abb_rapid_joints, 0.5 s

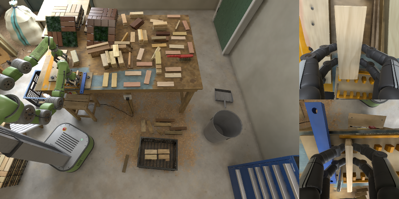R joints -24 15 30 65 127 140 31, 529 7 816, 0 2 -100, -50 87 2, 9, tips 19 -13 146, 18 13 146, -18 12 147, -18 -13 146. L joints 7 40 30 22 143 113 -97, 665 270 830, 0 0 -100, 60 -80 0, 45, tips 18 31 146, 18 -31 146, -18 -31 146, -18 31 146. Torso joints 671. Base. Camera 127 -971 2091, 40 20 -89, 47 -88 2
T_ROB_R: MoveAbsJ [-24.1,14.9,29.7,64.9,127.4,139.5,30.8], vmax, fine, tool0;
T_ROB_R: g_MoveTo 9.2;
T_ROB_R: Set_thumb [18.5,-12.6,146.3];
T_ROB_R: Set_index [18.4,12.6,146.0];
T_ROB_R: Set_middle [-18.4,12.2,146.5];
T_ROB_R: Set_ring [-18.4,-13.0,146.0];
T_ROB_L: MoveAbsJ [7.1,40.0,30.4,22.2,143.3,112.7,-97.3], vmax, fine, tool0;
T_ROB_L: g_MoveTo 45.2;
T_ROB_L: Set_thumb [18.5,30.7,146.2];
T_ROB_L: Set_index [18.4,-30.5,146.1];
T_ROB_L: Set_middle [-18.4,-30.6,145.9];
T_ROB_L: Set_ring [-18.4,30.6,146.4];
Set_torso [671.2];
Set_base [0.0,0.0,0.0];

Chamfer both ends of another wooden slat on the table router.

T_ROB_R: MoveAbsJ [-24.1,14.7,29.9,65.2,127.3,139.5,30.8], vmax, fine, tool0;
T_ROB_R: g_MoveTo 0.0;
T_ROB_R: Set_thumb [18.4,15.1,130.9];
T_ROB_R: Set_index [18.4,-23.7,123.4];
T_ROB_R: Set_middle [-18.4,-26.2,122.0];
T_ROB_R: Set_ring [-18.4,23.7,122.9];
T_ROB_L: MoveAbsJ [9.5,29.9,43.2,26.5,137.5,123.1,-93.5], vmax, fine, tool0;
T_ROB_L: g_MoveTo 29.0;
T_ROB_L: Set_thumb [18.4,2.2,136.3];
T_ROB_L: Set_index [18.4,7.9,130.2];
T_ROB_L: Set_middle [-18.4,7.8,130.0];
T_ROB_L: Set_ring [-18.4,-8.9,129.5];
Set_base [-0.1,0.0,0.0];
